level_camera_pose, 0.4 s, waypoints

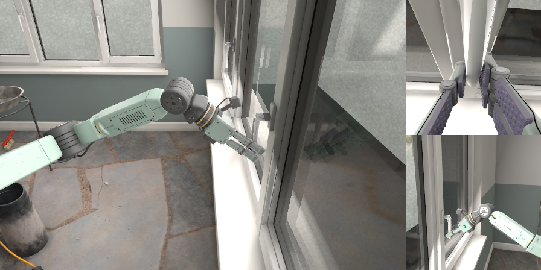R 138 392 612, 80 60 -2, 2 -7 -100, 16. Camera 1366, 1 49 87, 100 -1 0
R535598403580560498502493400016

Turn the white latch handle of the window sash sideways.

R535596394580555474501456410001
